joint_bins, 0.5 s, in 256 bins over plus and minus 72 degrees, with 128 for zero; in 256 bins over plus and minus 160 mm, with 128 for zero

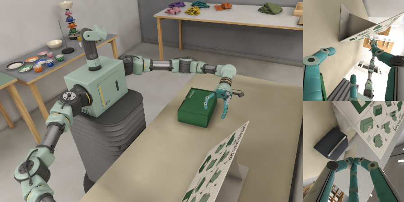R joints 74 68 -70 61 -51 54 98, 660 -486 162, 78 53 -34, 28 19 94, 0, tips 0 -9 147, 6 4 147, -7 4 147. L joints 77 41 -65 60 -72 88 -62, 630 179 165, 11 -90 -42, 62 -27 74, 99, tips 0 58 146, 50 -29 147, -50 -29 146. Torso joints 237. Base. Camera 873 -719 878, -47 67 -58, 84 53 -8

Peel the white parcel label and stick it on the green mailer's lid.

139 131 125 137 119 134 139 0 128 128 128 128 128 128 128 128 128 128 137 127 151 121 107 169 159 128 124 128 125 130 128 131 131 128 128 128 128 128
